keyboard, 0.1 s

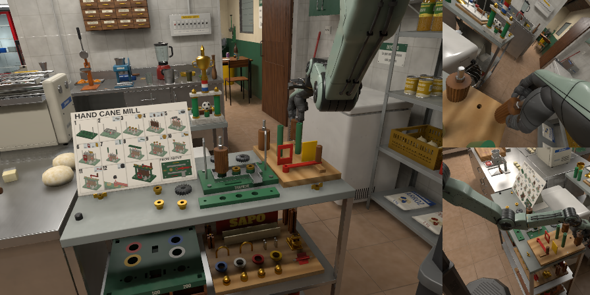R 306 402 1217, 0 100 0, -15 0 99, 41, tips 20 25 149, 31 85 150, 8 86 150, -13 49 71. Camera 515, -2 39 92, 100 5 0

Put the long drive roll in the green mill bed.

> a10 r19 s6 x15 ring 0 1 -1
